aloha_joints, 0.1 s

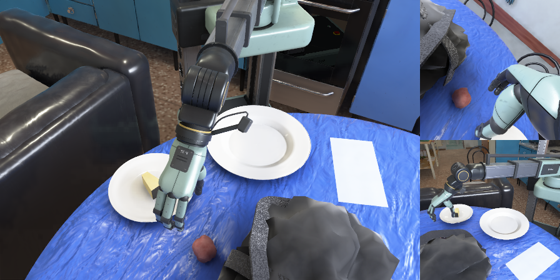R joints 30 96 139 152 -9 -61 14, 737 -404 99, -1 0 -100, 74 -67 0, 72, tips 15 4 124, 21 90 126, 4 91 125, -13 91 122. Torso joints 483. Camera 1120 -474 677, -67 20 -71, 29 96 0
[0.518, 1.682, 0.139, 0.152, -0.154, -1.057, 0.242, 0.75, 0.015, 0.004, 0.124, 0.021, 0.090, 0.126, 0.004, 0.091, 0.125, -0.013, 0.091, 0.122, 0.483]

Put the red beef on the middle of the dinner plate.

[0.483, 1.652, 0.152, 0.165, -0.096, -1.008, 0.149, 0.74, 0.015, 0.003, 0.124, 0.021, 0.090, 0.125, 0.004, 0.091, 0.125, -0.013, 0.091, 0.122, 0.483]
